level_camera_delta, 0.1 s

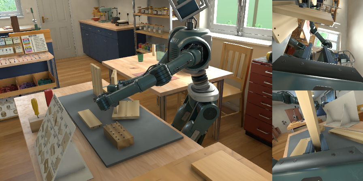R -159 630 1509, -1 -3 -100, -100 0 1, 18. L -112 499 1282, 32 6 95, 4 -100 5, 36. Base. Camera 737, -2 37 93, 100 5 0

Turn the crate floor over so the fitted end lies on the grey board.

R500501500498500499483 L501500500
